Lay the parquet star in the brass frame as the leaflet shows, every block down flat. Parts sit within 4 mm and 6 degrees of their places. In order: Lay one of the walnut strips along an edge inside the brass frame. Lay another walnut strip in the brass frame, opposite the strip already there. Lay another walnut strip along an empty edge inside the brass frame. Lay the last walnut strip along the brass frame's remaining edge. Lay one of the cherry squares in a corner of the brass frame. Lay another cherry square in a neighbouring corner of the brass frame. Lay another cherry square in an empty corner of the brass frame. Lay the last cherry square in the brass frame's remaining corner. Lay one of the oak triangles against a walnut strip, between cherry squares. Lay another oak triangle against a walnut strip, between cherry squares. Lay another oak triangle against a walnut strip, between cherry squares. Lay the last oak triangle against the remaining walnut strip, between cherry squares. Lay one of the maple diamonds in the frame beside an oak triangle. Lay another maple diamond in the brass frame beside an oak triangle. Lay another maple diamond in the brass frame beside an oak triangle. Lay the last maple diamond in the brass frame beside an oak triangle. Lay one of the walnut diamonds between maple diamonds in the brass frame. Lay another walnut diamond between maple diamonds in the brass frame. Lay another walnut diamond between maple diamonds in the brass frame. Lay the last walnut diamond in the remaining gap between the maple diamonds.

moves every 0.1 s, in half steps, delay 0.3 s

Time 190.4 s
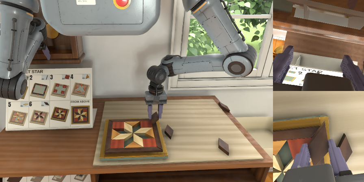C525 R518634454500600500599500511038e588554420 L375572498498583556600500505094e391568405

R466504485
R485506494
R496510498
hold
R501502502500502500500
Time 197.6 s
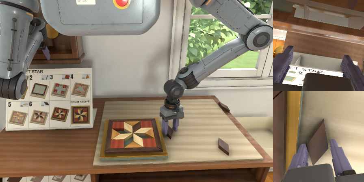C525 R538645443500600500591500541041e607533436 L375572498498583556600500505094e391568405

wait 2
R500466500
R497436500
R491448494500502500500
R473474488500506500500
R448486474500512500500
R429490466500516500500
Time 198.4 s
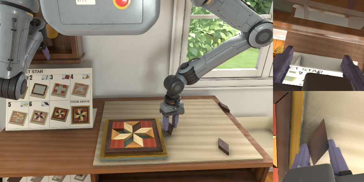C525 R538638443500600500591500541038e609529436 L375572498498583556600500505094e391568405

R410496458500520500500e453568491
R398498452500522500500e440578497
R393500451500522500500e430578510
R394500450500522500500e421574525
R406502456500520500500e421564528
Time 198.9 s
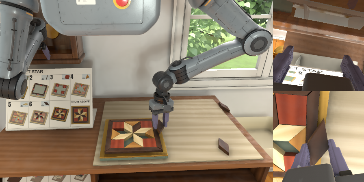C525 R522634435500600500596500529038e603539434 L375572498498583556600500505094e391568405

R421504462500518500500e429554519
R445504474498514501500
R466504481498508501500
R486508491
R496510498
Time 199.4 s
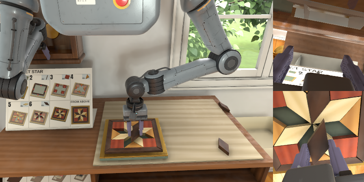C525 R495634423500600500600500509038e582558439 L375572498498583556600500505094e391568405

R500506500
hold
hold
hold
R498504501502502499500
